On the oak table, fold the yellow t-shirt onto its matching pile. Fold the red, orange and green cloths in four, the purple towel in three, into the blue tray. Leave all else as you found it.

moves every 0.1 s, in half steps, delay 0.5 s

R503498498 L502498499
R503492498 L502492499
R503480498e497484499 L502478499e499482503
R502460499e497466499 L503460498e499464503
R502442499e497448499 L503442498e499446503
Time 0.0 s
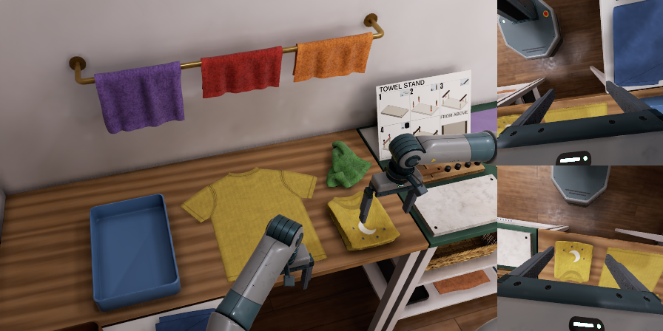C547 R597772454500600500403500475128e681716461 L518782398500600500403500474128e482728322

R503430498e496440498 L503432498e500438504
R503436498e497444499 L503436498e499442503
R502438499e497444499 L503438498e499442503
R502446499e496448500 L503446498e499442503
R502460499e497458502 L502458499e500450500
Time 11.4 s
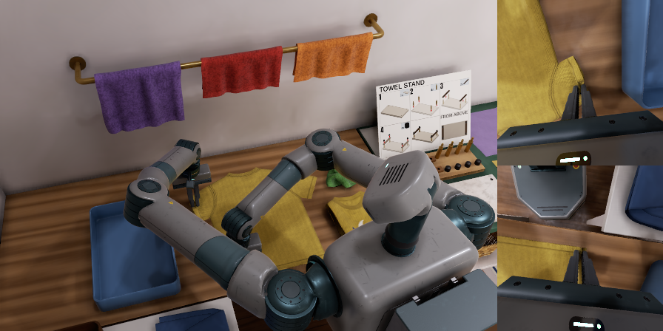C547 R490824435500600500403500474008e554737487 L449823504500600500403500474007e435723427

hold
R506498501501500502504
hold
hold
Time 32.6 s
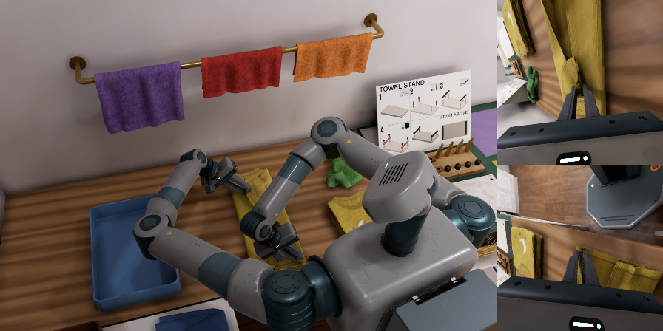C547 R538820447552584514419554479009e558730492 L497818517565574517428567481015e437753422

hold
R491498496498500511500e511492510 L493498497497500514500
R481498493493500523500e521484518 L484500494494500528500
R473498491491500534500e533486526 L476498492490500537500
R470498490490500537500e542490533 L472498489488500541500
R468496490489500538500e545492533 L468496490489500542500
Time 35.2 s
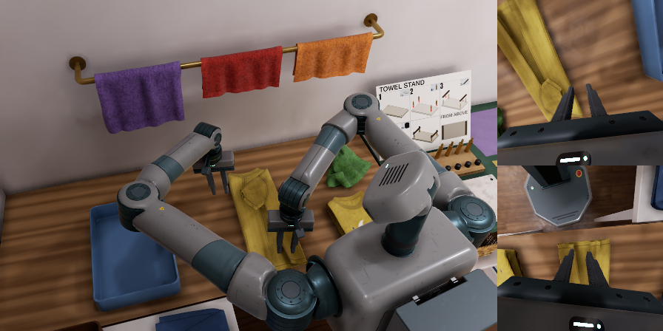C547 R526803444497600499400497499030e582720508 L473800500510599503401510499030e431721422

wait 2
L502500499
hold
L502498499
hold
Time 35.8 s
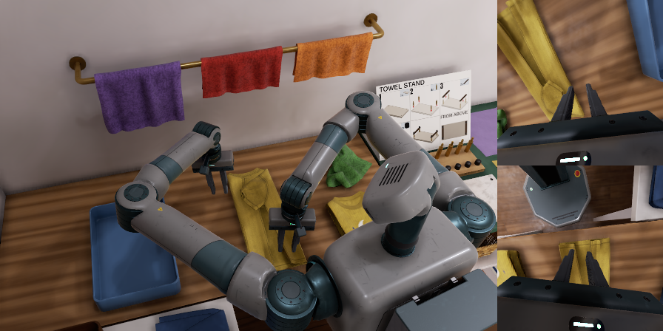C547 R526802444497600499400497500030e582719508 L473799499510599502401510500030e431720421

hold
R507500500498514501512 L513500475503514501512
R514504500498528504500 L521502451506528501500
R518506503498540504500 L530504431506538501500
R521506503498544504500e526508512 L535504424507542500500e474500459
R521506503498544504500 L536506423508544502500
R521506503498544504500 L535506421507546503500
R523506502496546505500 L535506421506546501500
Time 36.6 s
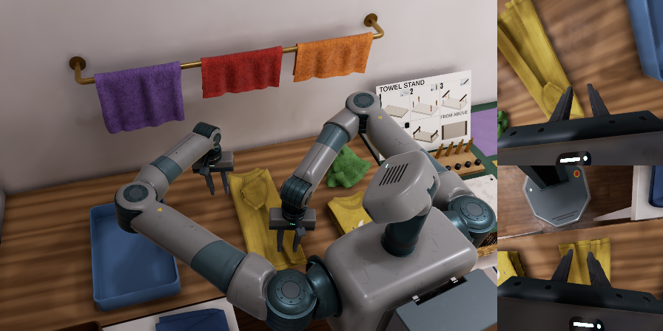C547 R527802444496600499400496503042e582719508 L474800498510599503401510504043e430721421

R522506505496546505500 L535506421506544501500
R522506505498546504500 L535506421507544500500
R522506505498544504500 L535506421507544500500
R521506503498544504500 L535506421506546501500
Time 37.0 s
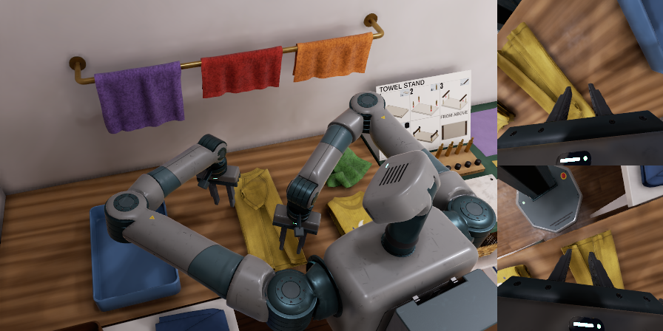C547 R530803445494600499404494527042e586721510 L478801486510599505404508527042e426721414

R521506503498544504500 L535506421506544501500e488504470
R522506505499546506500 L538506422507544503500e486502471
R522506505499546506500 L536506423507544503500e486504471
R521508503499546506500 L538506422506546501500e487508473
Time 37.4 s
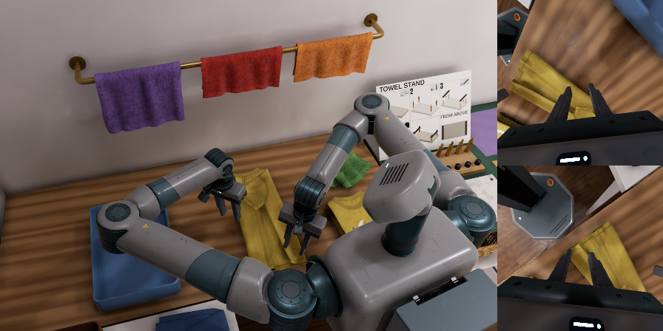C547 R533804445491600499414493550042e590723511 L484802474510599506414506550042e422721407

R519510504498544504500 L538510422506546501500e489510476
R514518503497544502500 L544520427507544503500e497514492
R505524504497544502500 L553532434506544506500
R500532500497544499500e499536498 L560542438505544508500
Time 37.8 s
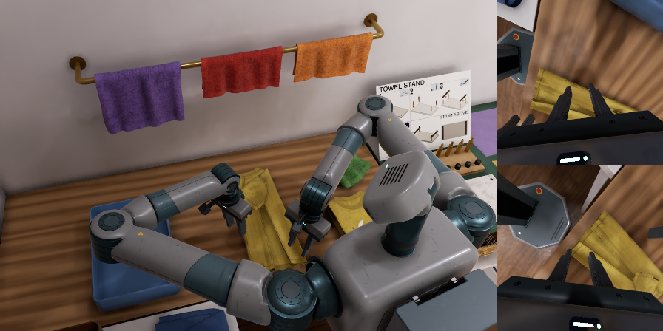C547 R536805446489599500429492570042e593727513 L489803462511599508428502570042e420722401

R498536501497544499500e497538495 L561546443505544508500
R497550499497538499500e498546494 L553558450504538507500
R499560498500530500500 L541566460503528505500
R501548497 L528554473502518503500
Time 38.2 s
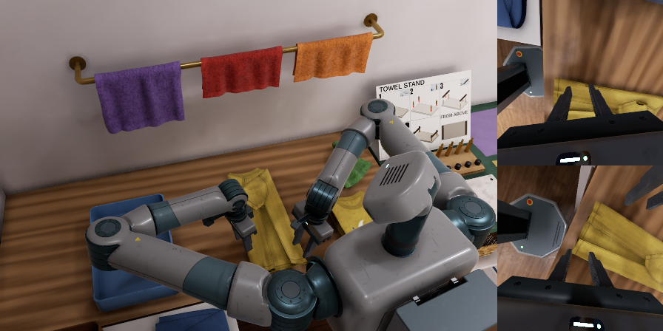C547 R538808447487599502448492585042e596730513 L495806450511599509448498585042e418724397

R502528499
hold
hold
hold
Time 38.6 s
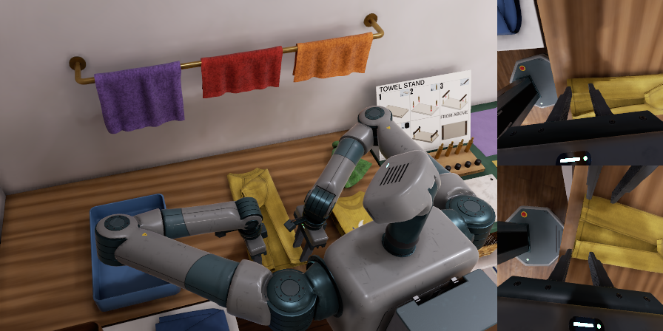C547 R538814447488599503469493595042e596737513 L503814441509599509469494595042e421728403

hold
R502504499 L503504501
R502510499 L502510499
R502514499 L502514499
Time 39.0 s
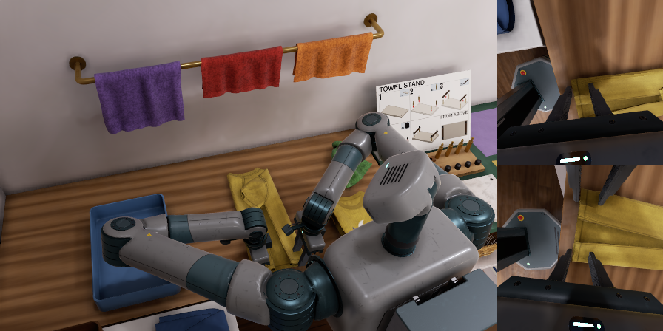C547 R537819447488599504474493596042e595742512 L506819439508599510474493596042e422734405

R502516499 L502516499
R502516499 L502516499
R502516499 L502516499
hold
hold
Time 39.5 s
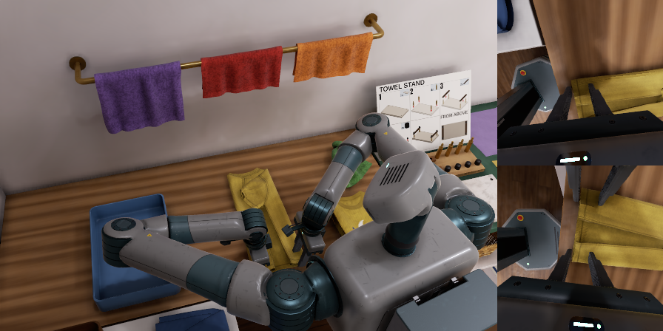C547 R537820447488599504474493596042e595743511 L506820439508599510474493596042e422735405

hold
hold
R502502503498500501497 L500502504498500501497
R500502507498500501496 L500504507
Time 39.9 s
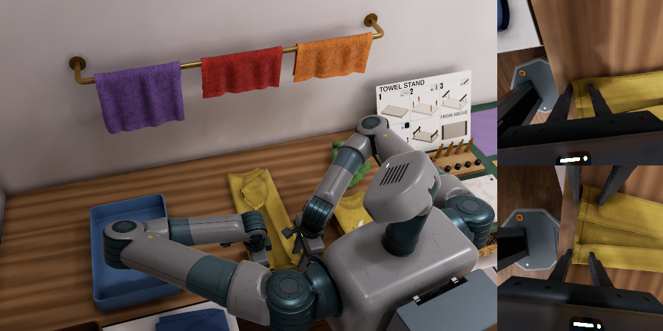C547 R537823447488599504474493596042e596745511 L506823439509599510474493596043e423737405

R500502512 L499504513500500500497
R500502514500500500497 L498504515
R498502515 L496504517500498500497
R498502515500502500497 L496504517
L499504513501500502497
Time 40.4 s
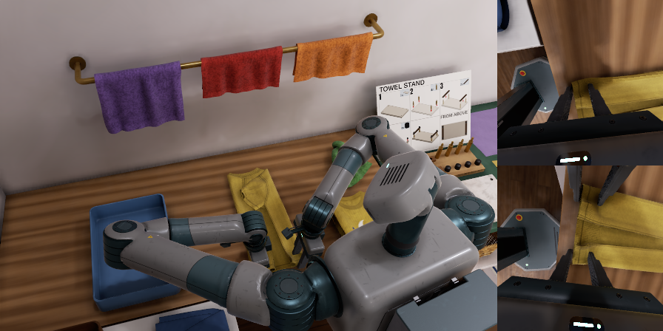C547 R537823447488599504474493596039e596745511 L506823439509599509474493596040e423737405

R502502506500500500497
L501504502500500500497
R503502501500500500497
L502504499500500500497
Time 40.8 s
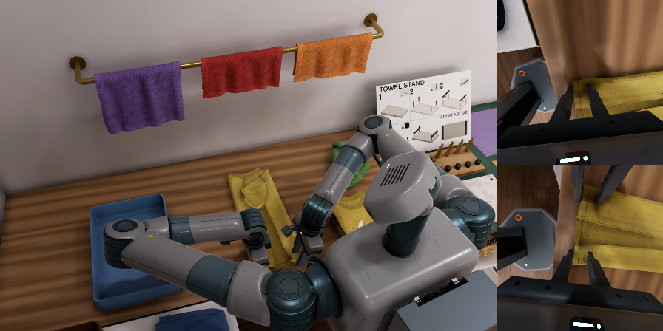C547 R537823449488599504474493596032e598745512 L505823441508599509474494596034e423737406

R502502499499500498497
L502504496500500500497
R503502498499500498497
L502504496497500499497
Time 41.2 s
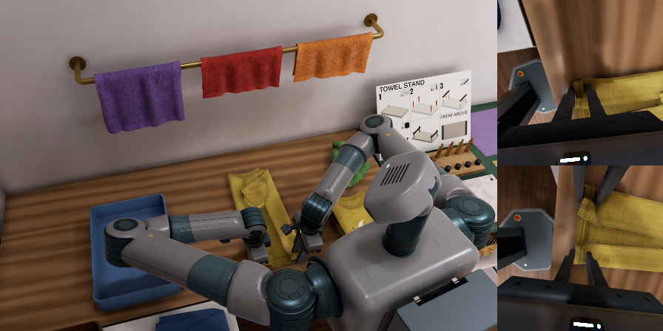C547 R537823451488599504475492596026e598745512 L505823442508599509474493596028e423736406

R502502496498500501497
L502504496497500499497
R502504499498500501497
L502504496498500501497
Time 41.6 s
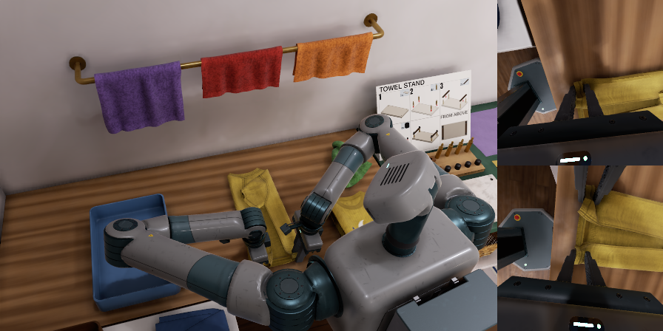C547 R537823451488599504475493596020e598744512 L505823442508599510474492596023e423736406

R502504499500500500497
L502504496498500501497
R502504496500500500497
R503502498500500500496 L502504499499500498496
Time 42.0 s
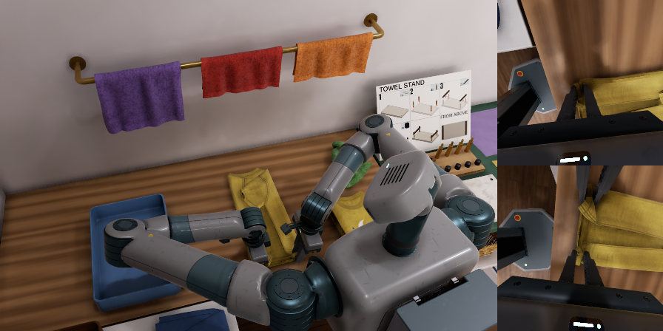C547 R537823451488599504475493597015e598744512 L505823442508599510474493596018e423736406

R502502499500500500497
R503502501499500498497 L500504500499500498497
hold
R503502501500498500497 L502504499498500501497
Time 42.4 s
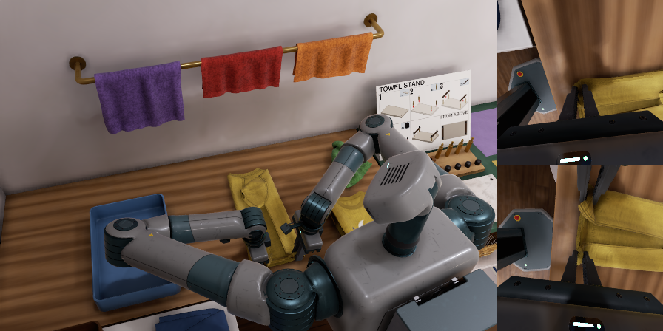C547 R536823451488599504475493597011e599744512 L505823442508599510474492596013e423736406

hold
hold
R502502499500500500500
hold
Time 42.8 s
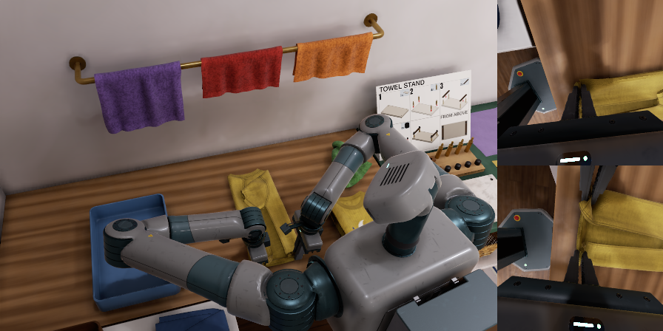C547 R536823451488599504475493597006e598744512 L505823443508599510474493596007e423736406

R502502499500500500504 L502504499500500500504
hold
hold
hold
hold
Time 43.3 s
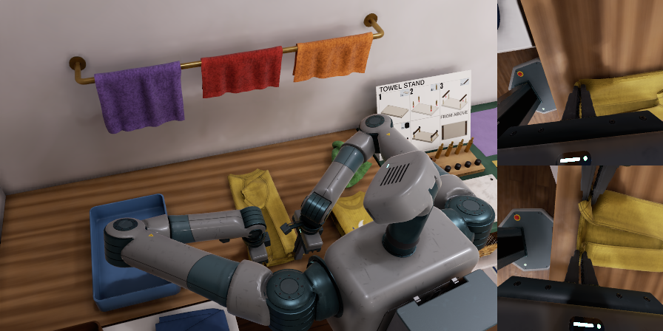C547 R536823451488599504475493596005e598744512 L505823443508599510475493596006e423736406

R502480503 L501480502
R501458509 L500458507
R499438517e510446512 L498438515
R496430524 L496430524
R495430529 L495430529
R493434533499500498500 L494434535497500499500
R491436539 L491436539
R491438541497500499500 L491438541
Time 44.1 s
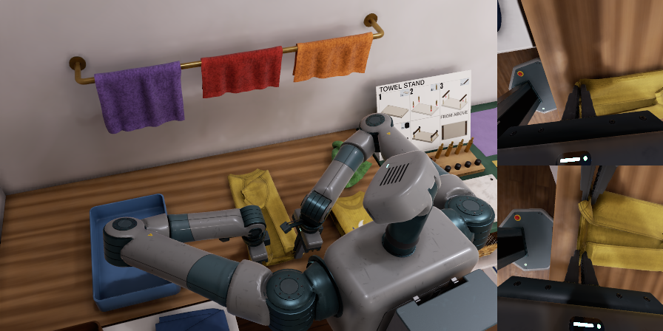C547 R536821452488599504475493596006e599743512 L505821443508599510475493596006e423735406

R490440544 L490438544
R490442544 L490440544497500499500
R489446547 L490444549
R488450552497500499500 L488450552e509460514
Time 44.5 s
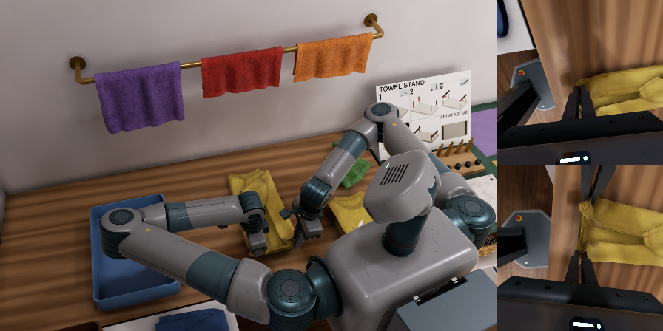C547 R535810456488599504475493596006e601733514 L503810447508599509474493596006e423727407

R487454558 L488454555e515468519
R485458559e528470503 L485458559498500501500e514472522
R486460561 L486460561e515478524
R486462561 L485462562
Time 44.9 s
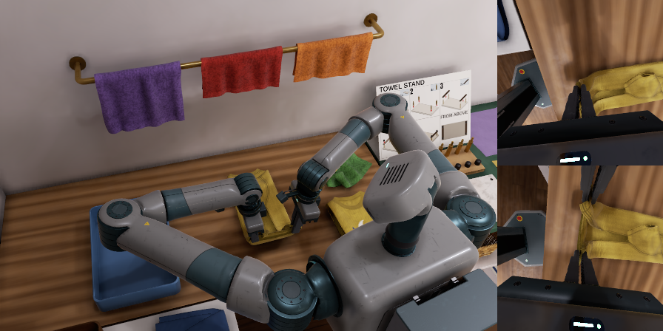C547 R533801463488599503475494597006e605726516 L502801454509599508475494597006e423720408

R486468563497500499500 L486468563497500499500
R485474566 L484474565
R483480567497500499500 L483480567497500499500
R483486570497500499500 L482486568497500499500
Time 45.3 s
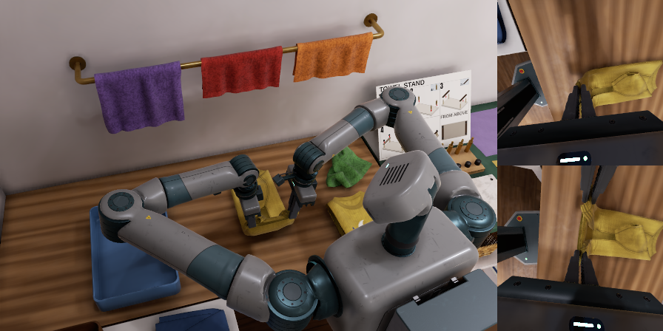C547 R531793472489599501475496597006e610721517 L499793463509599507474496597006e425714410

R483490570497500499500 L484490569497500499500
R484496569497500499500 L484496569497500499500
R483506567 L484504569e527504540
R483514567 L483514567
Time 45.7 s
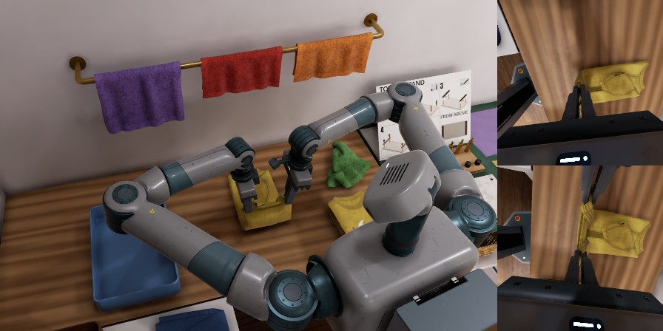C547 R528788482489599500475497597006e613717517 L497788473509599505475497597006e427712414

R483520567 L482520566
R483524567e493516500 L482524566
R484528565500500500500e490516499 L484528565
R485532562 L483532563
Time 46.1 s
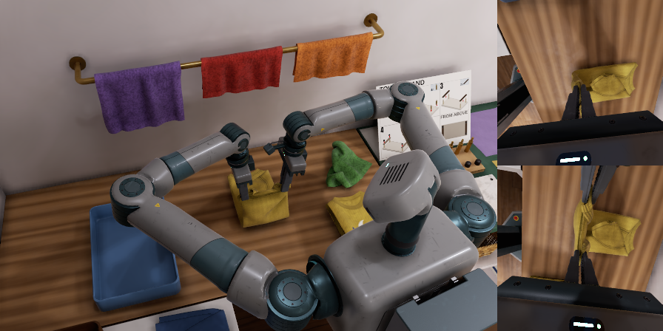C547 R525787493490599498475499597006e614717517 L494787485510599503475500597006e431712420

R485538559 L484538560500500500500
R485540559500500500500 L484542557
R487542558 L486542556
R487542558498500501500 L486542556498500501500
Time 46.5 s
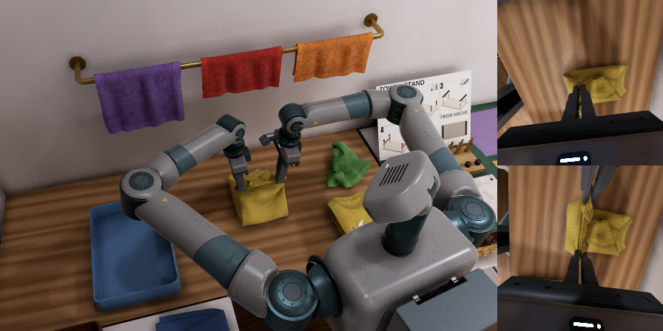C547 R522790504490599497474500597006e614720517 L491789496510599502475500597006e434713425

R488544555498500501500 L488544555
R486544553497500499500 L486544553496500500500
R487548551494500499500 L487548551494500499500
R488550548492500498500 L486548549492500498500
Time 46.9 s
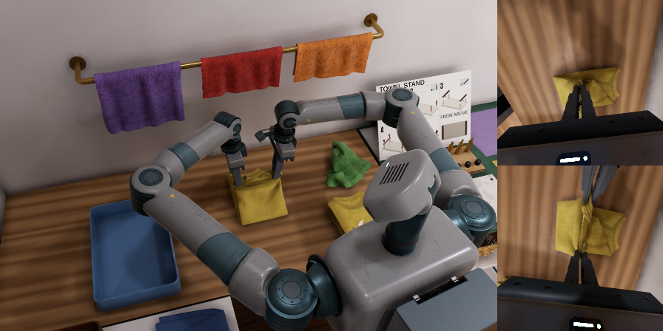C547 R520795514490599497474501597006e611723517 L488795506511599502475501597006e439718431

R489550547489498498500 L487552546490500499500
R488550545488498496500 L488550545489500498500
R491544541485500495500 L491546539485500498500
R493540533482500495500 L493540533481500496500
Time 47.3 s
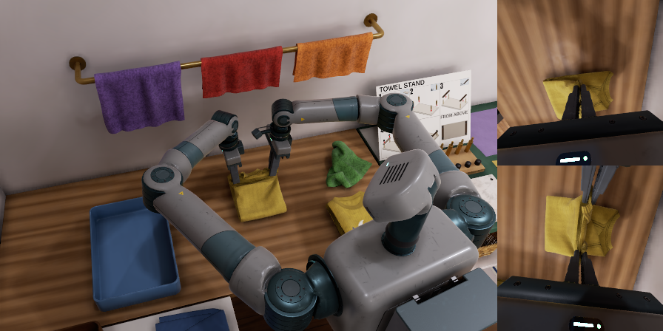C547 R517803523490599495474503597006e608728516 L486803515511599500475503597006e444723437

R494534528481500496500 L494534525481502496500
R496524517 L498522515486502497500
R500512507492500498500
hold
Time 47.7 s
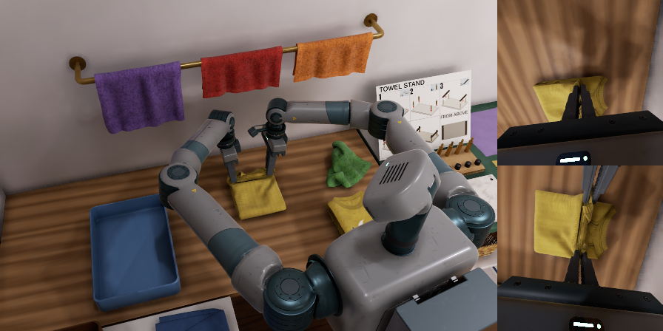C547 R515811531492599489474509596005e602734515 L483811523512599494475509596006e454730445

L501498494498500501500
hold
L502498496
hold
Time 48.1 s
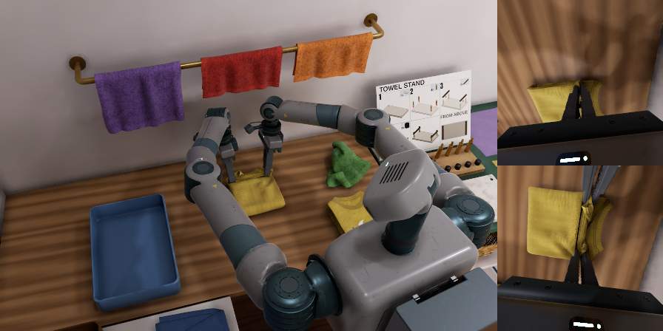C547 R514816536495598479474518595005e593739511 L482817528515598485476519595006e469736454

hold
hold
hold
R501498497 L501496494
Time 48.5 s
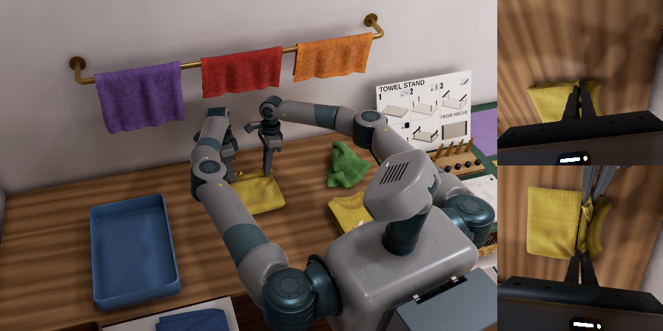C547 R514817537495597477474521594005e591739511 L482818528515597483476521595006e471736456

R501498494 L500496493
hold
hold
hold
hold
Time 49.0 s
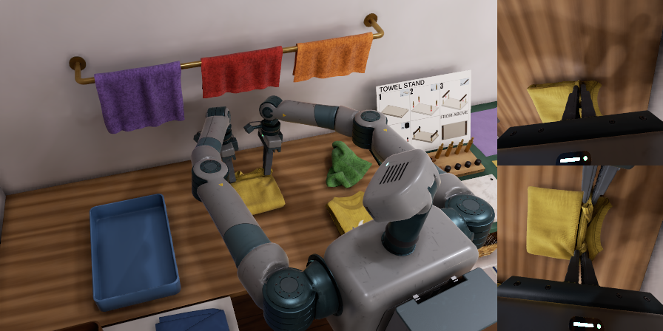C547 R514818537495597477474521594005e591739511 L482818529515597482476521595006e472736456

hold
hold
hold
R502498499500498500524 L501498494500500500524
